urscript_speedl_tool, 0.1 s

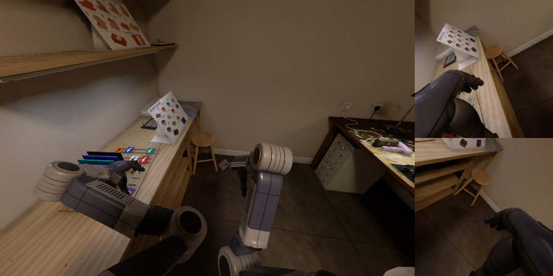R 118 437 358, 0 100 0, -11 0 99, 96, tips 15 -12 123, 21 106 124, 4 106 125, -13 107 122, -28 104 102. L -269 445 350, 15 98 14, -8 15 -99, 96, tips 15 12 123, 21 -106 124, 4 -106 125, -13 -107 122, -28 -104 102. Base. Camera 665, 0 57 82, 100 0 0

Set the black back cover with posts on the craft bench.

speedl(in_tool([0.000, 0.000, 0.000, 0.00, 0.00, 0.00]), a=5) # right
rq_move(0) # right
set_thumb([0.000, 0.000, 0.000]) # right
set_index([0.000, 0.000, 0.000]) # right
set_middle([0.000, 0.000, 0.000]) # right
set_ring([0.000, 0.000, 0.000]) # right
set_little([0.000, 0.000, 0.000]) # right
speedl(in_tool([-0.212, 0.026, -0.019, 0.69, 0.00, 0.20]), a=5) # left
rq_move(0) # left
set_thumb([0.000, 0.000, 0.000]) # left
set_index([0.000, 0.000, 0.000]) # left
set_middle([0.000, 0.000, 0.000]) # left
set_ring([0.000, 0.000, 0.000]) # left
set_little([0.000, 0.000, 0.000]) # left
set_base([0.000, 0.000, 0.00])
